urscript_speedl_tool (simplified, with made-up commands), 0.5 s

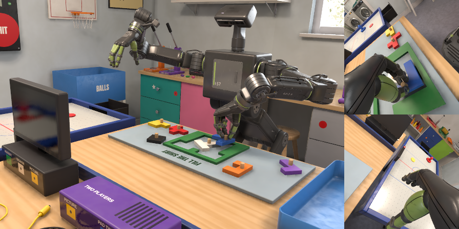R -187 174 1404, 0 100 0, -67 0 -74, 96, tips 15 -12 123, 21 106 124, 4 106 125, -13 107 122, -28 104 102. L 204 372 1090, 0 100 3, 74 2 -67, 6, tips 15 -34 124, 24 -54 124, 6 -56 125, -10 -41 62, -22 -39 56. Base. Camera 436, 1 27 96, 100 -4 0

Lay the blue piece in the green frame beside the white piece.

right: speedl(in_tool([0.000, 0.001, 0.000, 0.00, 0.00, 0.00]), a=5)
right: rq_move(0)
right: set_thumb([0.000, 0.000, 0.000])
right: set_index([0.000, 0.000, 0.000])
right: set_middle([0.000, 0.000, 0.000])
right: set_ring([0.000, 0.000, 0.000])
right: set_little([0.000, 0.000, 0.000])
left: speedl(in_tool([-0.005, 0.004, 0.008, 0.10, 0.12, -0.02]), a=5)
left: rq_move(255)
left: set_thumb([0.000, 0.000, 0.000])
left: set_index([0.000, 0.000, 0.000])
left: set_middle([0.000, 0.000, 0.000])
left: set_ring([0.000, 0.000, 0.000])
left: set_little([0.000, 0.000, 0.000])
set_base([0.000, 0.000, 0.000])
